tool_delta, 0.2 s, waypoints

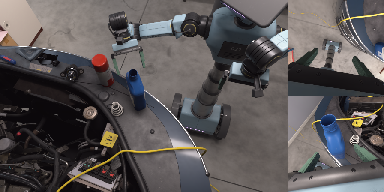R -98 793 548, 20 71 -68, -96 0 -28, 110. L 307 690 371, 0 100 0, -96 0 28, 110. Camera 2163, -4 89 46, 100 5 0

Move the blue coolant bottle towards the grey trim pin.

R501500525500500500479 L500500500
